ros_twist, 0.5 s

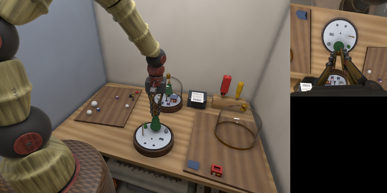R 465 -242 165, -1 0 -100, -10 99 0, 13. Base. Camera -164 -379 668, 81 24 -54, 27 -96 -3

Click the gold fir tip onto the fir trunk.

twist: {linear: {x: 0.001, y: 0.001, z: -0.013}, angular: {x: 0.00, y: 0.00, z: 0.00}}
gripper: {position: 0.004}
cmd_vel: {linear: {x: 0.000, y: 0.000}, angular: {z: 0.000}}
